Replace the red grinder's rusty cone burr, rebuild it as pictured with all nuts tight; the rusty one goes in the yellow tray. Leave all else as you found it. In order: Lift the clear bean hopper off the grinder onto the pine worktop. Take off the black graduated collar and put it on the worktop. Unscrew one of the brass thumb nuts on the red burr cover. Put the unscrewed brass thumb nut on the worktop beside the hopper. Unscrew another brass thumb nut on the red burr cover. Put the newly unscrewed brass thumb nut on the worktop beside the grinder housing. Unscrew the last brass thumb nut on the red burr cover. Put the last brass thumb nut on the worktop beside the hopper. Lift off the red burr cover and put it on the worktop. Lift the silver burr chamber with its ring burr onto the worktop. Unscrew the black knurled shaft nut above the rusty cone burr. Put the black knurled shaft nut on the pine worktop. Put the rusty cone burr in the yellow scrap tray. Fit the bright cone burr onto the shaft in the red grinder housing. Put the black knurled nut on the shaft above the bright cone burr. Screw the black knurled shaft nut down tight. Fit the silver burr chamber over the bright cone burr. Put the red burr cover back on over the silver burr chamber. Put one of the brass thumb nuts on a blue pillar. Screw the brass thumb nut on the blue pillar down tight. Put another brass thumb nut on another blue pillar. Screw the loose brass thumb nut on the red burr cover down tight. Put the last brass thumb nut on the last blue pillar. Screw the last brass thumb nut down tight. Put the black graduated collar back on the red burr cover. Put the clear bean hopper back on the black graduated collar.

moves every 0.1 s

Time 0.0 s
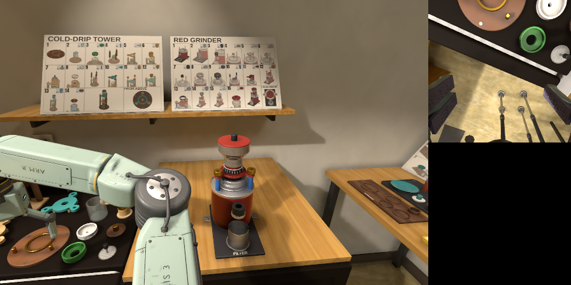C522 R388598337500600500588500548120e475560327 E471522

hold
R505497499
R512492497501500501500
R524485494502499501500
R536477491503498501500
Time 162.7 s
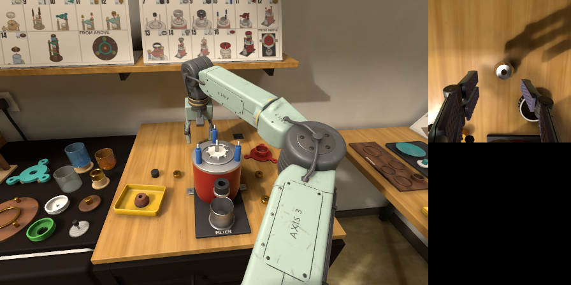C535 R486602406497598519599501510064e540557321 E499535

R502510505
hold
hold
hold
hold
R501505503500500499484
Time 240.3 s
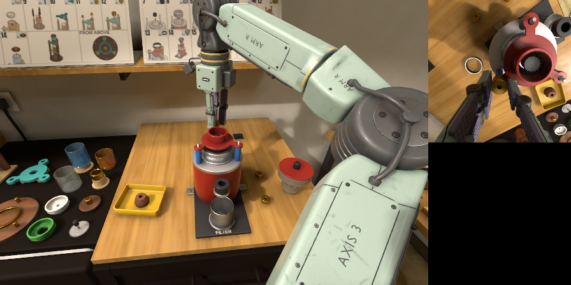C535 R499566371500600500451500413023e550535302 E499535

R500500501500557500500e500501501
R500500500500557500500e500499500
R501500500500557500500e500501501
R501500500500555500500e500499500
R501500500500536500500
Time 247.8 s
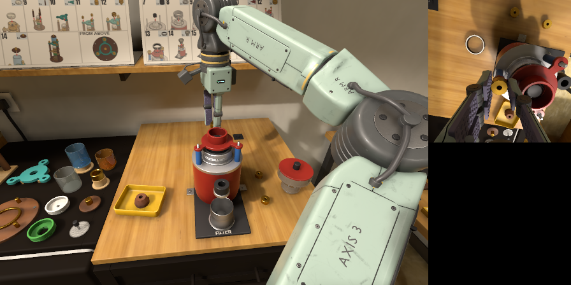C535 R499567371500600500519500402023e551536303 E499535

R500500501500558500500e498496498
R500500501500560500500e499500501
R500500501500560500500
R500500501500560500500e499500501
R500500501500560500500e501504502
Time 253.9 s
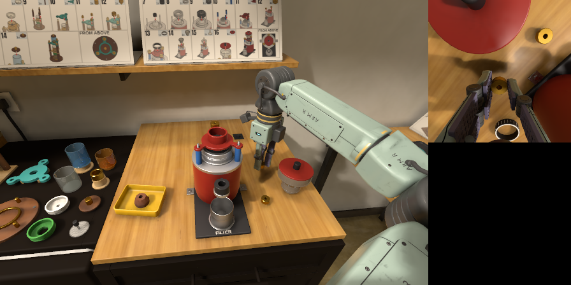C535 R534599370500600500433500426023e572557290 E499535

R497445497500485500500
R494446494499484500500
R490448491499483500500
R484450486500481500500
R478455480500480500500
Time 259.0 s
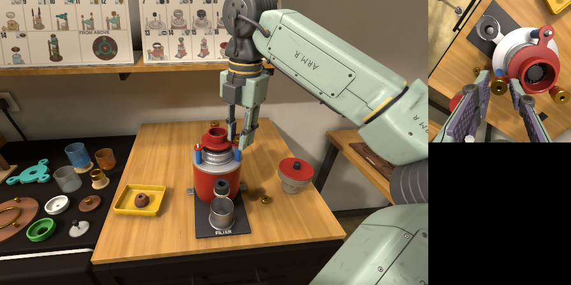C535 R513566351500600500421500561030e567543289 E499535

R500500499500442499500e500498499
R500500499500442500500e500500501
R500500500500442500500e500498498
R501499501500442500500e500500500
R500500500500443500500e500501501
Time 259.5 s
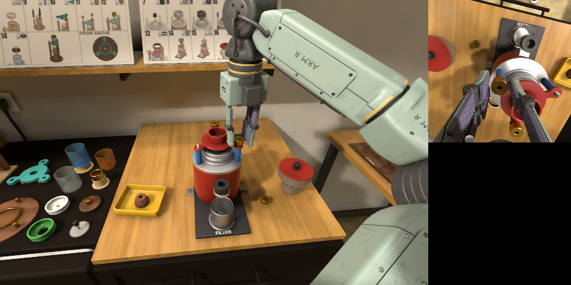C535 R513566351500600500408500461030e567543289 E499535

R500500500500443500500e500498498
R500500500500442500500e500501501
R500500500500443500500e500501501
R500500500500446500484e500500500
R500500500500464500500
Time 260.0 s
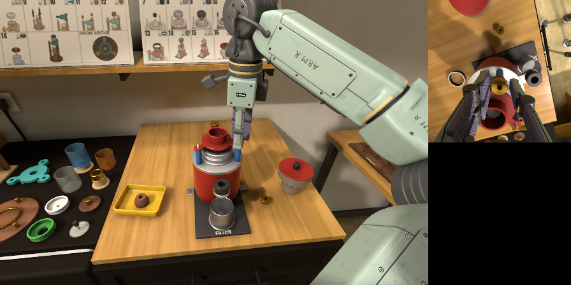C535 R513566351500600500483500401029e567543289 E499535

R500500500500488500500e499498499
R500500500500519500500
R500500500500544500500
R500500500500556500500
R500500500500558500500e496483489
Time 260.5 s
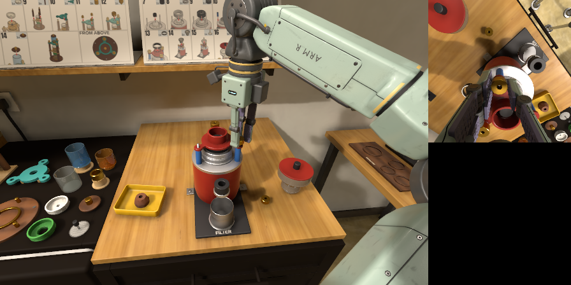C535 R513566351500600500432500426023e566537284 E499535

R500500500500557500500e497491494
R500500499500557500500e499497498
R500500499500558500500e501502501
R500500499500557500500e500501501
R500500499499558500500e499499500
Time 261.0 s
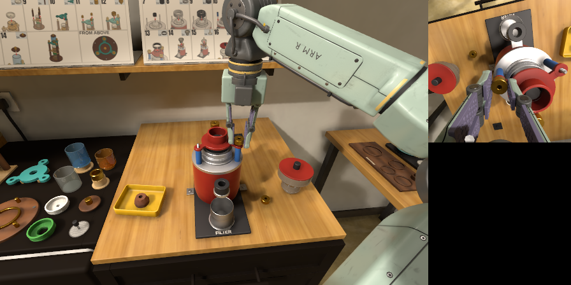C535 R513566351500600501402500522023e565535283 E499535

R500501499499558500500e500501501
R500501499500558500500e501502502
R500501499500558500500e500500500
R500501499500559500500e500501501
R500501499500557500500e499498499
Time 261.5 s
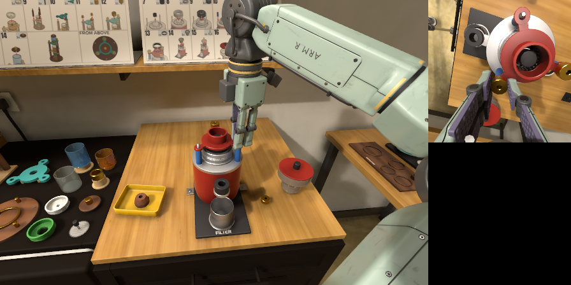C535 R513566351501600500472500596023e565535283 E499535

R499501499500557500500e499497498
R499501499500554500500
R499501499500536500500
R499501499500511500510
R499501499500481500507
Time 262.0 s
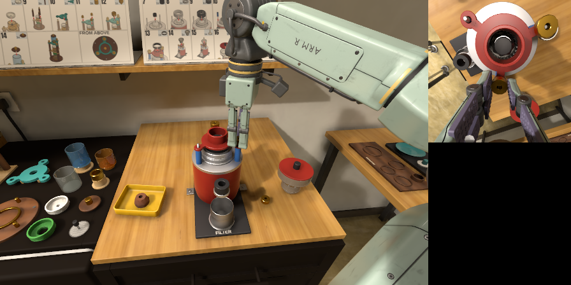C535 R513566351501600500533500594023e564531281 E499535

R499500499500456500500e508523515
R500500500500444500500
R501501501500442500500
R500500501500442500500e503517513
R500500500500442500500e501510508
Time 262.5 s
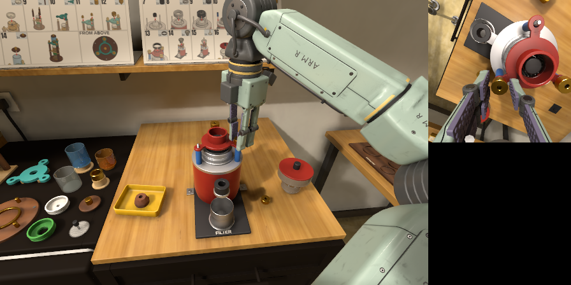C535 R513566351500600500443500582030e567542288 E499535

R500500500500443500500e500501501
R500500500500443500500e500499499
R500500500500441500500e500499500
R500500500500442500500e500500500
R500500500500442500500e500501501
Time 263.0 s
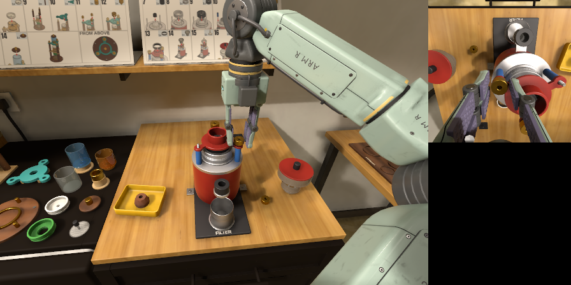C535 R513566351500600500402500481030e567543289 E499535

R500500500500443500500e500499499
R500500500500442500500e500500500
R500500500500443500500e500502501
R500500500500443500500e500499499
R500500500500447500484e500502501
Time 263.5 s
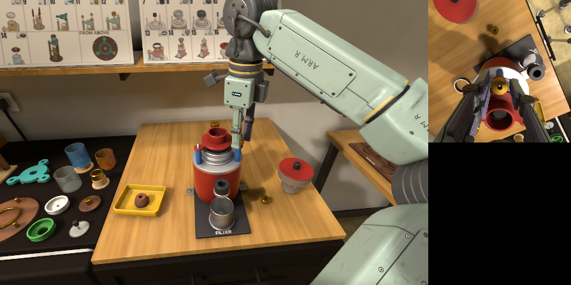C535 R513566351500600500467500406030e567543289 E499535

R500500499500464500500
R500500500500484500500e500499499
hold
R500500500
R500500500500500500500
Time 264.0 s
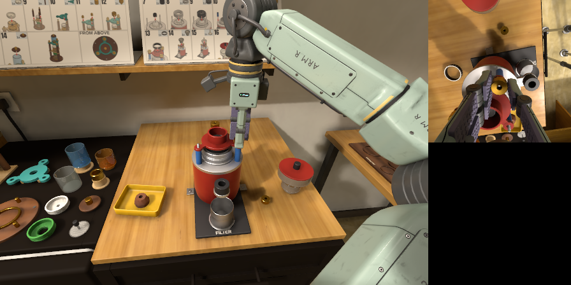C535 R513566351500600500490500400023e567543289 E499535

hold
hold
hold
R500500500500524500500
R500500500500547500500
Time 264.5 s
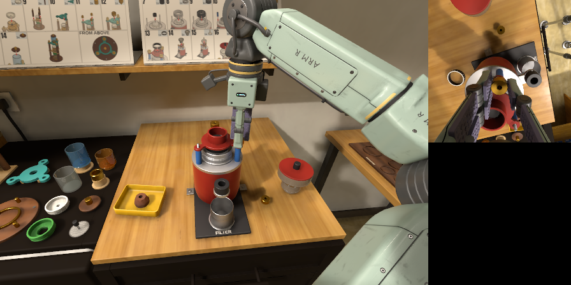C535 R513566351500600500478500402023e567541288 E499535

R500500500500557500500
R500500500500557500500e496485490
R500500500500558500500e498494496
R500500500500557500500e499497498
R500500500500558500500e500500500
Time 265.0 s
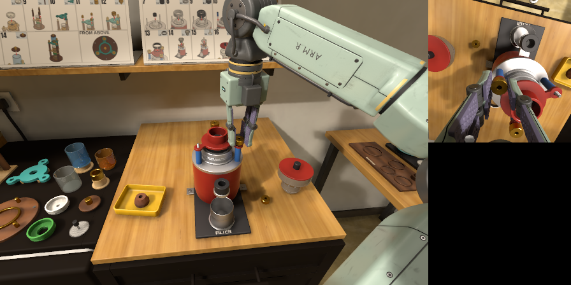C535 R513566351500600500402500481023e565535283 E499535

R500500500500557500500e499498499
R500500500500557500500e499497498
R500500499500558500500e500500501
R500500499500558500500e500501501
R500500499500557500500e499498500
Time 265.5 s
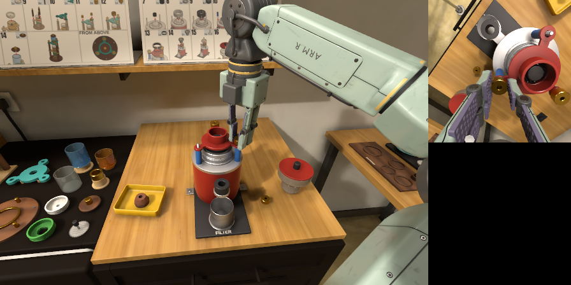C535 R513566351500600500434500576023e565534283 E499535

R500500499500558500500e500500501
R500500499500558500500e501502502
R500500499500558500500e499497498
R500500499500554500500
R500500499500535500500
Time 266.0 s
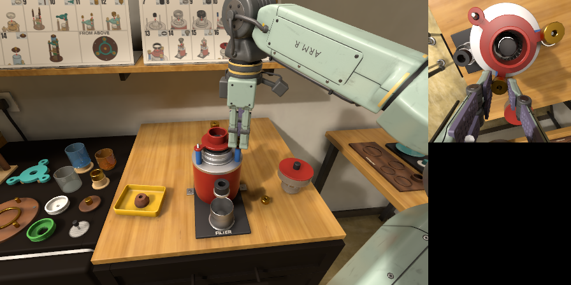C535 R513566351500600500528500596023e564532281 E499535

R499500499500512500510
R499500499500481500507
R500500499500456500500e507522515
R500500501500444500500
R500500501500442500500
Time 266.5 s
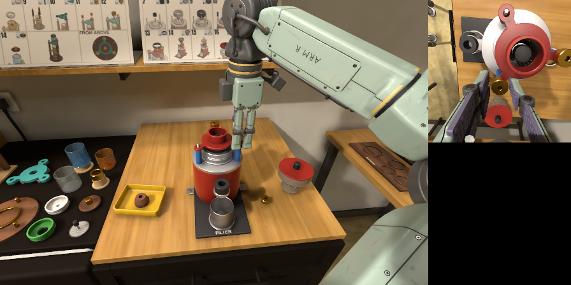C535 R513566351500600500472500596030e566537285 E499535

R500500500500441500500
R500500499500442500500e502511508
R500501500500442499500e500499500
R500500500500442499500e499499500
R500500500500442500500e500500500
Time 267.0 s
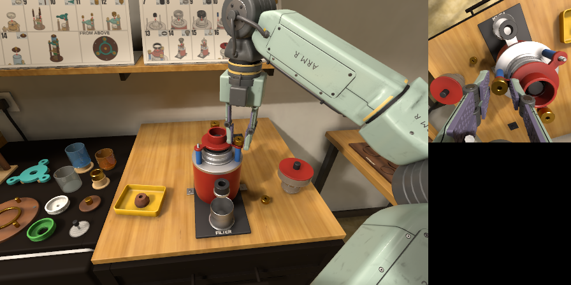C535 R513566351500600500403500523030e567543289 E499535

R500500500500443500500e500498499
R500500500500442500500e500501501
R500500500500442500500e500501500
R500500501500443500500e500499499
R500500500500443500500e500500500
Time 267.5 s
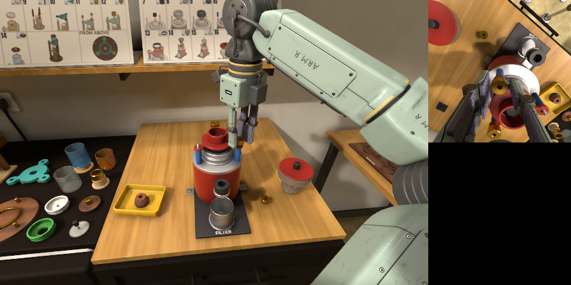C535 R513566351500600500425500434030e567543288 E499535

R500500499500442500500e500500500
R500500500500445500484e500503502
R500500500500465500500
R500500500500489500500
R500500500500519500500
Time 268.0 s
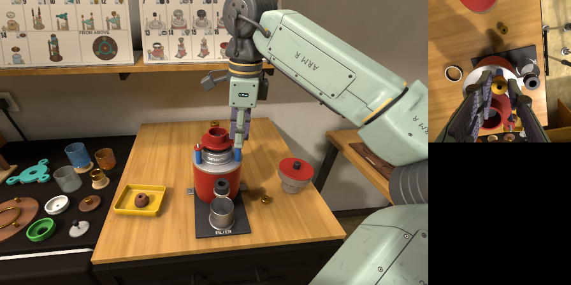C535 R513566351500600500485500401024e567544289 E499535

R500500500500544500500
R500500500500557500500
R500500500500558500500
R500500500500558500500e496486491
R500500499499558500500e499496498
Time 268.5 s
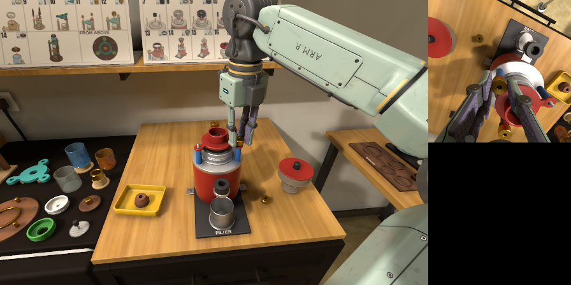C535 R513566351500600501408500461023e565535283 E499535

R500500499499558500500e499498499
R500500499500557500500e500499500
R500500499500558500500e501502502
R500500499500557500500e500500500
R500500499500557500500e499499499
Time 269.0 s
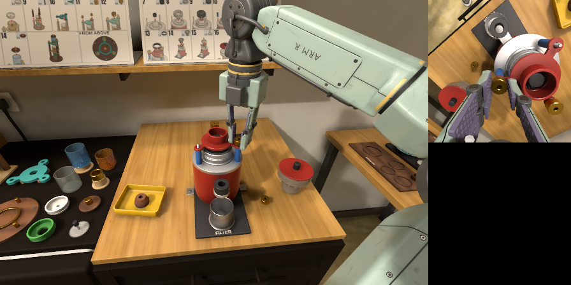C535 R513566351500600500420500560023e565534283 E499535

R500500499500558500500e500502501
R500500499500558500500e501502501
R499500499500559500500e500499500
R499500499500559500500e501500500
R499500499500555500500e499496496
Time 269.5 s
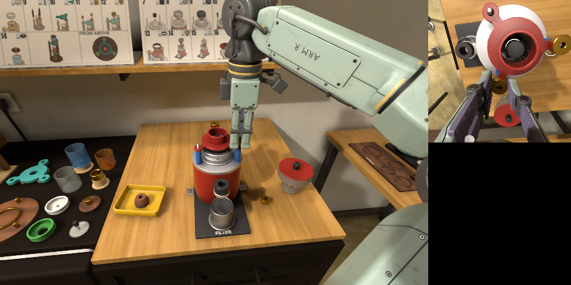C535 R513567351501600500512500599023e565534283 E499535

R499500499500536500500
R499500499500516500500
hold
hold
R499500499500476500510
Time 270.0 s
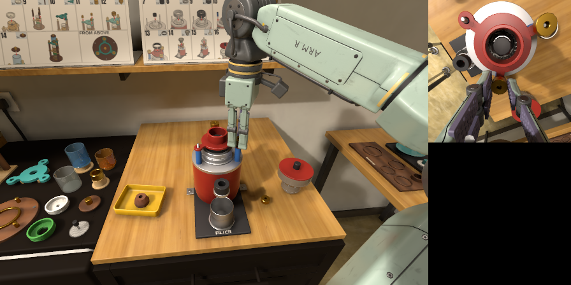C535 R513566351501600500536500593023e564532282 E499535

R499500499500453500507
R499500500500443501500
R500500501500441500500
R500500500500442500500e503516511
R500500500500442500500e501507505
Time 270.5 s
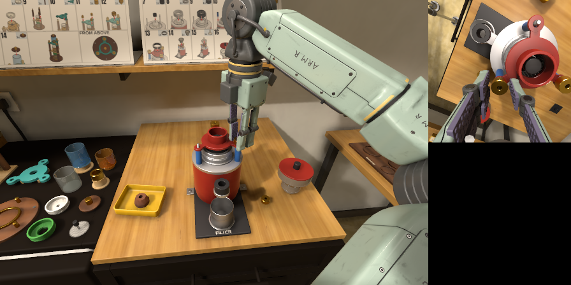C535 R513566351500600500435500576030e567542288 E499535

R500500500500442500500e500502501
R500500500500443500500e500500500
R500500500500441500500e500500501
R500500500500442500500e500499499
R500501500500443500500e500500500
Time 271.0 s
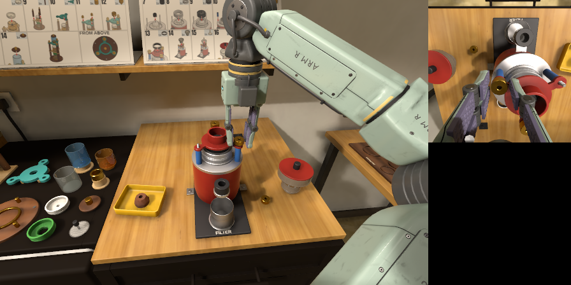C535 R513566351500600500402500481030e567543289 E499535

R500500500500443500500e500501501
R500500500500442500500e500498499
R500500500500442500500e500500500
R500500500500443500500e500502501
R500500500500447500484e500497497
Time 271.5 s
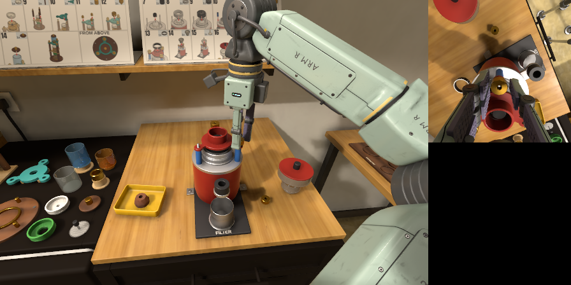C535 R513566351500600500468500405030e567543289 E499535

R500500500500465500500e499494496
R500499500500489500500
R500500500500519500500
R500500500500544500500
R500500500500555500500
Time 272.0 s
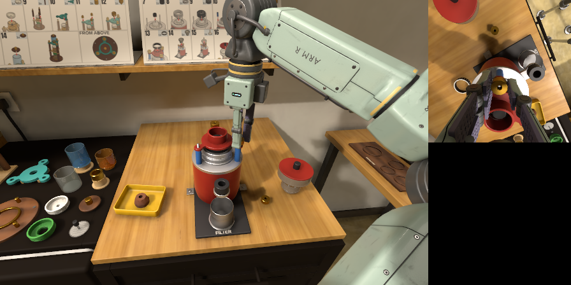C535 R513566351500600500449500414023e566538285 E499535

R500500500500557500500e497487491
R500500500500557500500e500498499
R500500500500557500500e500500500
R500500500500557500500e499499499
R500500500500557500500e500502501
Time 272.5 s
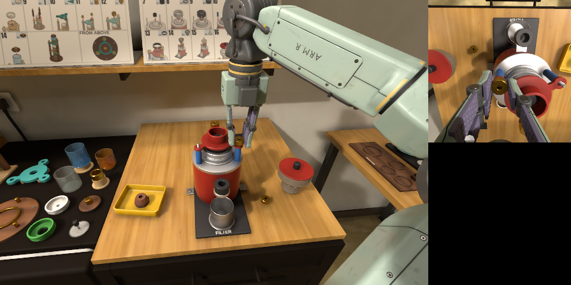C535 R513566351500600500401500490023e565535283 E499535

R500500500500559500500e501502502
R500500500500559500500e500499500
R500500500500559500500e500500500
R500500500500559500500e499498499
R500500499500557500500e499497498
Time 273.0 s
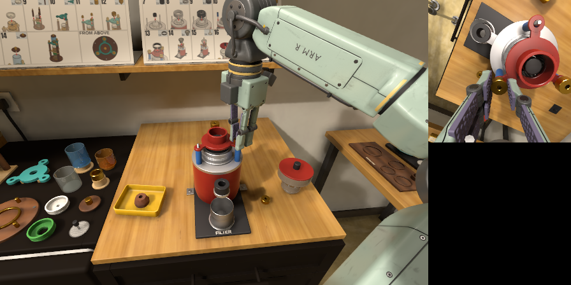C535 R513567351500600500452500588023e565535283 E499535

R500500499500558500500e500500500
R500500499500558500500e499497498
R500500499500553500500e499498499
R500500499500536500500
R500500499500512500510
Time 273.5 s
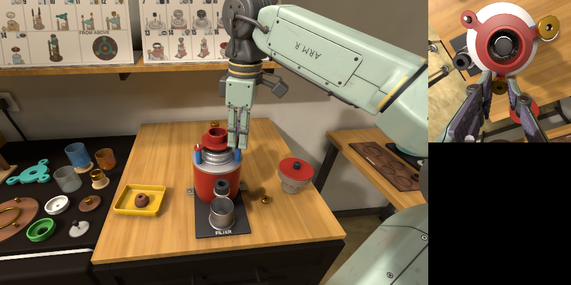C535 R513567351500600500533500594023e565533282 E499535

R500500499500481500507e503511508
R500500500500456500500
R500501501500445500500
R499501500500443500500
R500500500500443500500e501510508
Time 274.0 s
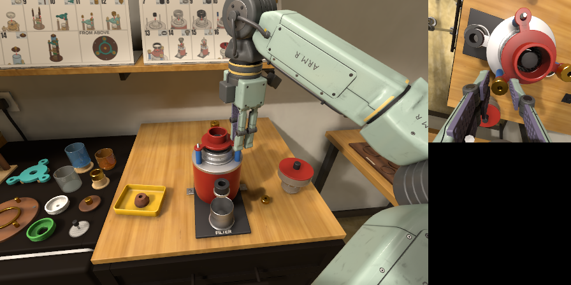C535 R513567351500600500453500588030e567543288 E499535

R500500500500443500500e500500501
R500500500500442499500e500499500
R500500500500442500500e500499499
R500500500500443500500e500500499
R500500500500442500500e500501500
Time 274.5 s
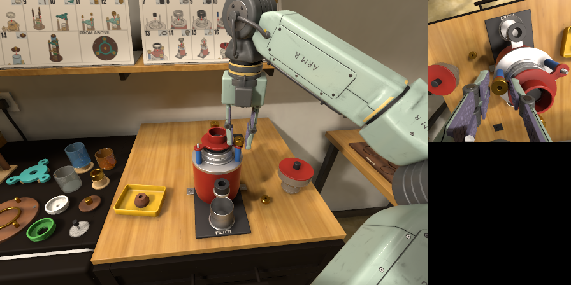C535 R513567351500600500400500502030e567543288 E499535

R500500500500443500500e500498499
R500500500500442500500e500500500
R500500500500442500500e500501501
R500500500500442500500e500499499
R500500500500442500500e500501501
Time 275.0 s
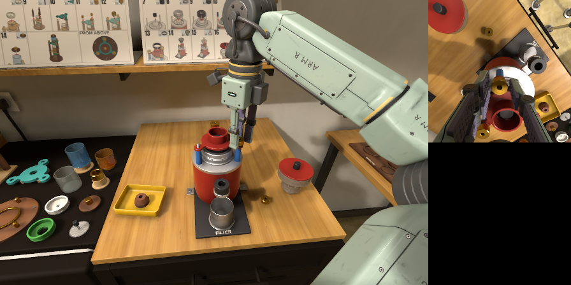C535 R513567351500600500448500414030e567543288 E499535

R500500499500446500484e500499499
R500500500500463500500
R500500500500484500500
R500500500500496500500
hold
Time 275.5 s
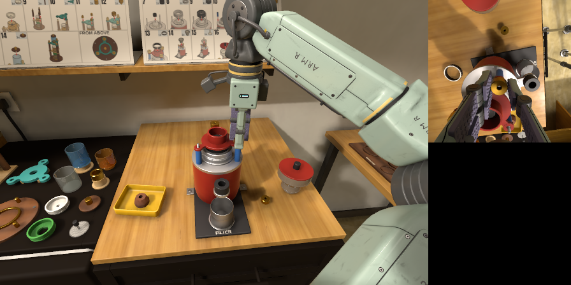C535 R513567351500600500490500400023e567543289 E499535

hold
hold
hold
R500500500500523500500
R500500500500547500500
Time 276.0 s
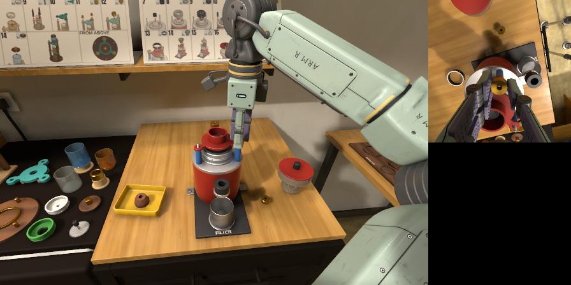C535 R513567351500600500468500405023e567542288 E499535

R500500500500558500500e494473481
R500500500500557500500e495481487
R500500500500557500500e497491494
R500500500500557500500e500498499
R500500500500558500500e501501501
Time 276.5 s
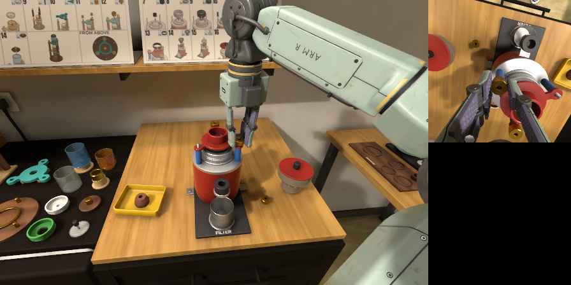C535 R513567351500600500405500469023e565534283 E499535

R500500500500559500500e500500500
R500500500500558500500e499499499
R500500499500557500500e501502501
R500500499500558500500e501502501
R500500499500558500500e500499499
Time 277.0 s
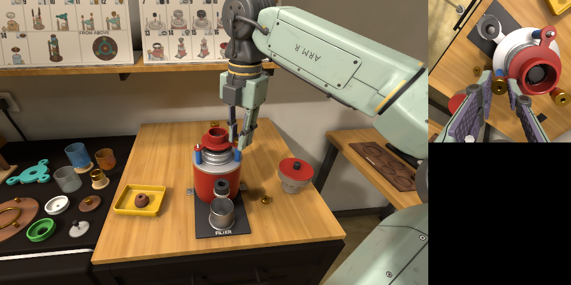C535 R513567351500600500434500575023e565535283 E499535

R500500499500559500500e500501500
R500500499500559500500e501502502
R500500500500560500500e499497498
R499500499499555500500
R498500499499537500500
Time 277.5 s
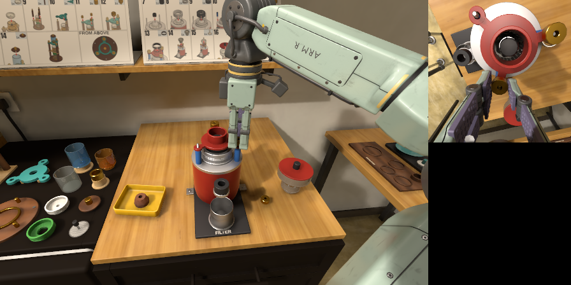C535 R513567351500600500527500596023e565533282 E499535

R499500500500517500500
R500500499
hold
hold
R499500499500501500510
R499500499500501500509
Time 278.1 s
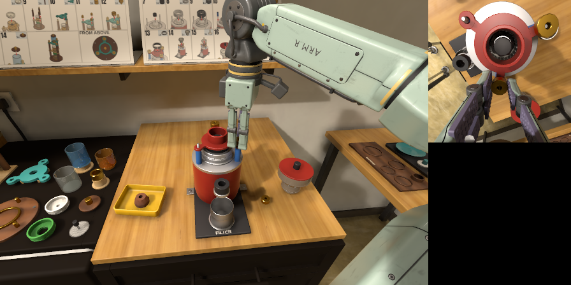C535 R513567351500600500534500594024e564531280 E499535

hold
hold
hold
hold
R500491500e499500503
R501483500500499500500e499504507
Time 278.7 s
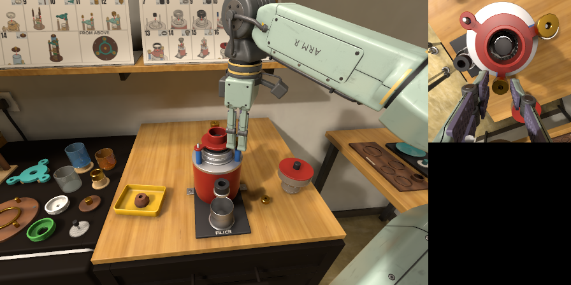C535 R513565351500600500535500594032e564531280 E499535

R507485498500492500500e504512508
R515492497500483500516e510517505
R525502494500469500500
R532511492500456500500
R532521492499449500500e520525487
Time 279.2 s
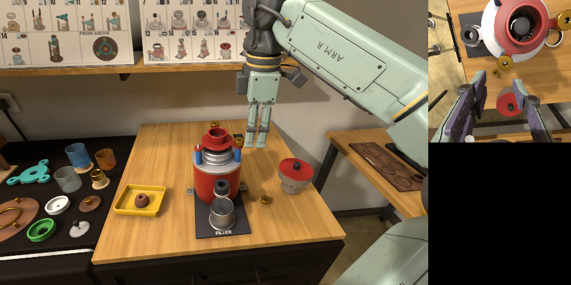C535 R523564348500600500492500600044e570541281 E499535

R527528493499448499500e516515480
R520535494500447499500e515513479
R516541496500446500500e514516483
R511547497500446500500e513518486
R507551498500447500500e511516486
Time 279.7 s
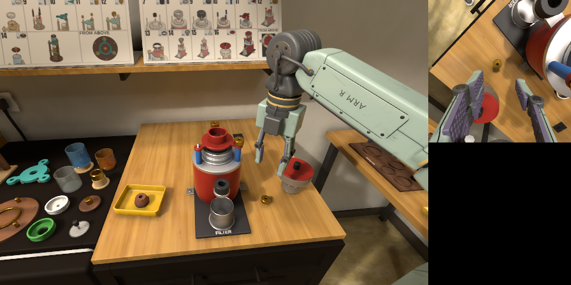C535 R533583345500600500414500551048e578550272 E499535

R504552499500449500500e510522493
R502549500500454500500e509523496
R500540500500464500500e505512496
R499526499500477500500e503506496
R500511499500489500500
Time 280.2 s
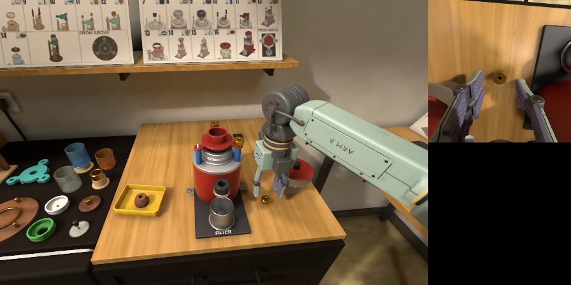C535 R534605345500600500402500481048e582558269 E499535

R500503500500496500500
hold
R500500500
R500501500500500500484
R500506500
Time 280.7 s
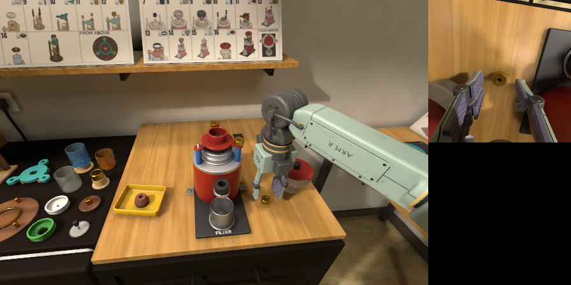C535 R534607345500600500403500477046e582559270 E499535

R500512500
R500514500
R500513500
R500508500
hold
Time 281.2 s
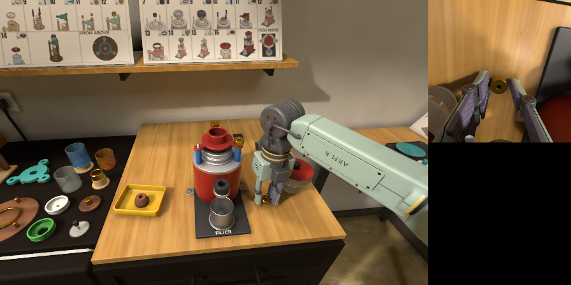C535 R534612345500600500403500477032e582561270 E499535

hold
R500500500500500501482
hold
hold
hold
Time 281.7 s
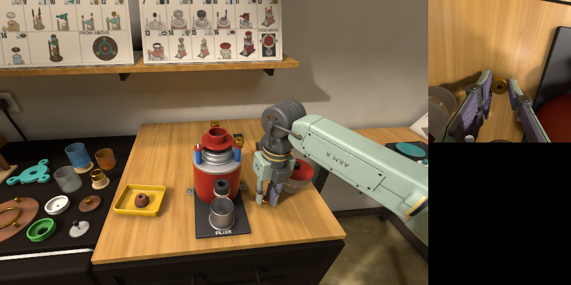C535 R534613345499600500403499477024e583562269 E499535

hold
hold
hold
hold
hold
hold
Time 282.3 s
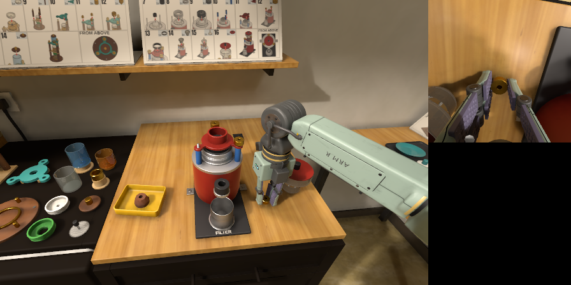C535 R534613345499600500403499477023e583562269 E499535

R500491500500497500500
R500480500501491500500
R500466500500475500500
R501455500500459499500e493477501
R500449500500450500500e491474503
